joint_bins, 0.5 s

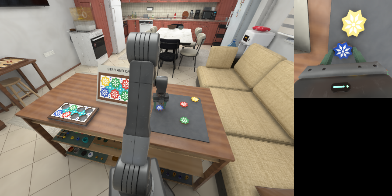R joints 22 41 88 0 50 -13, 496 -244 26, 0 -1 -100, -15 -99 0, 63. Torso joints 342. Base. Camera -85 -19 633, 75 -16 -64, -21 -98 0

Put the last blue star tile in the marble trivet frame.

128 121 125 128 138 128 111 128 128 128 128
